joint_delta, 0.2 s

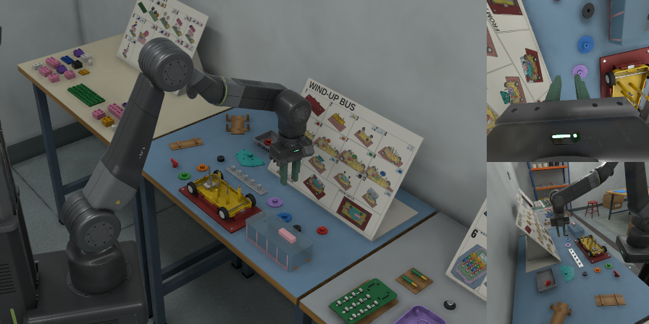R joints -18 38 73 0 69 -91, 600 106 884, 0 1 -100, -95 -31 0, 26. Torso joints 337. Base. Camera 130 -1336 1980, 19 80 -57, 97 -23 0

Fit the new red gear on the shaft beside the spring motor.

R563518471495514369500 B500500500
